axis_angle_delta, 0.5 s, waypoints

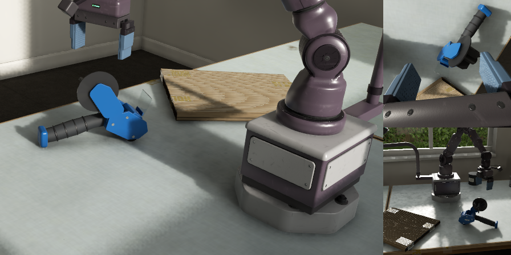R 393 176 983, 0 0 -100, 94 33 0, 94. Camera -472 967 1346, 56 -72 -41, -76 -65 10

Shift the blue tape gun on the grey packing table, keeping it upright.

position: 5.0 -2.5 -3.3; rotation: -0.01 0.00 -1.00 33.9
